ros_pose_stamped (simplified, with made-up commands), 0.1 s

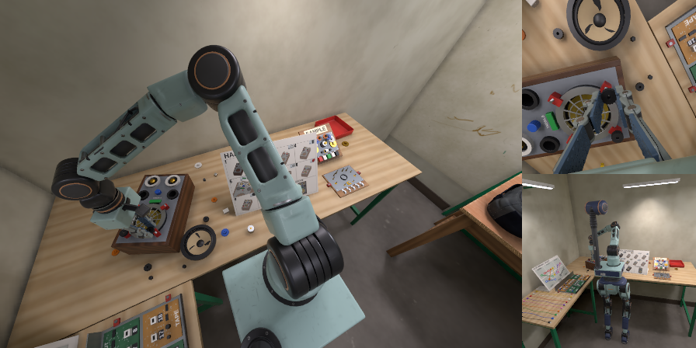R 335 362 979, 0 0 -100, -94 33 0, 23. Base. Head -24 52. Camera -11 104 1548, 56 -25 -79, -41 -91 0
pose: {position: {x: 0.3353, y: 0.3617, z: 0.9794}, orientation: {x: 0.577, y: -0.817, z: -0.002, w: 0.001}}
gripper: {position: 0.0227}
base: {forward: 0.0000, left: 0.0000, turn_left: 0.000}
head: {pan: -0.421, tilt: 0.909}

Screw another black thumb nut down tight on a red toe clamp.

pose: {position: {x: 0.3398, y: 0.3601, z: 0.9697}, orientation: {x: 0.606, y: -0.796, z: 0.000, w: 0.001}}
gripper: {position: 0.0132}
head: {pan: -0.419, tilt: 0.908}
